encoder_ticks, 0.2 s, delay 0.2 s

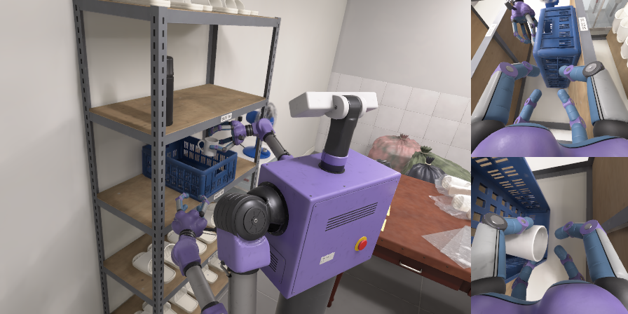R joints 54 7 56 101 -91 13, 849 -94 1167, 40 89 -23, 77 -19 61, 65, tips 0 -56 178, 28 0 171, 0 28 171, -53 8 178. L joints -25 5 123 100 -31 -33, 540 141 1017, 86 -50 10, -27 -62 -74, 60, tips 0 40 179, 40 0 179, 0 -39 179, -40 0 179. Camera -463 641 1764, 75 -51 -42, -52 -85 10
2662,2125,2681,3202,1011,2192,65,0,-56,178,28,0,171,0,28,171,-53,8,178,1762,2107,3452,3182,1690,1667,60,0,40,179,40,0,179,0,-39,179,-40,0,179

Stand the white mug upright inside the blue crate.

2652,2003,2686,2851,1198,2262,50,1,-36,172,29,-1,171,0,28,172,-31,-12,171,1763,2109,3451,3184,1689,1668,60,0,40,179,39,0,179,0,-39,178,-40,0,179
